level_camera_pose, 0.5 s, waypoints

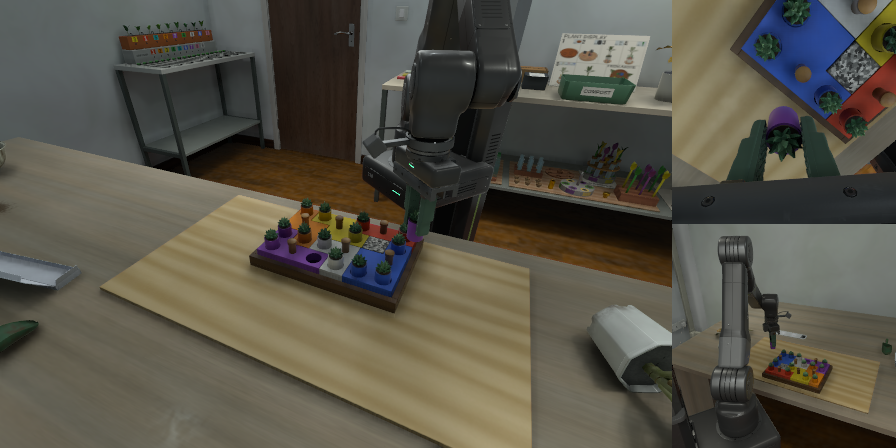R 138 311 484, 0 100 0, -35 0 94, 28. Base. Camera 454, 0 54 84, 100 0 0
R534578371500600500465500594028 B500500500

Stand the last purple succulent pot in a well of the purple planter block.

R495581377500600500465500594025
